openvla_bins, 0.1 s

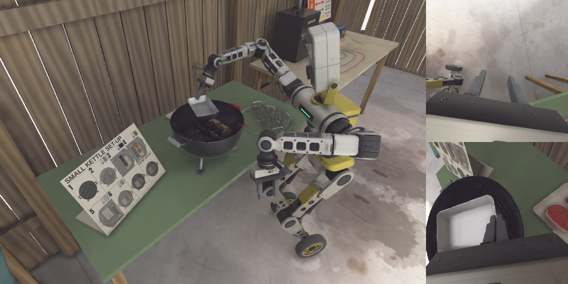R -85 -240 1449, -46 86 23, -37 -42 83, 2. L 195 188 964, 9 92 38, -96 19 -22, 47. Base. Camera 1773, 0 -77 -64

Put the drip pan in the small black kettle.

120 142 119 128 118 117 0 128 128 128 128 128 128 110 128 128 128
